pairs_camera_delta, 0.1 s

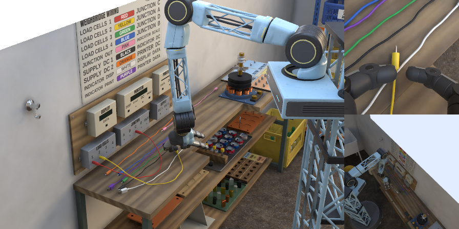R 33 160 2365, -6 50 87, 96 -20 18, 12, tips 0 -19 158, 30 124 157, 0 16 160, -30 125 157. Base. Camera 2041, 1 -89 -45

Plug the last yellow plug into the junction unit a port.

position x=-7 y=+8 z=+7 rotation rx=+0.5 ry=+0.7 rz=-2.5 grip=+1 thumb thumb_x=+0 thumb_y=+0 thumb_z=+1 index index_x=+0 index_y=-1 index_z=+1 middle middle_x=+0 middle_y=+1 middle_z=+0 ring ring_x=+0 ring_y=+0 ring_z=+0 | base forward=+0 left=+0 turn_left=+0.0
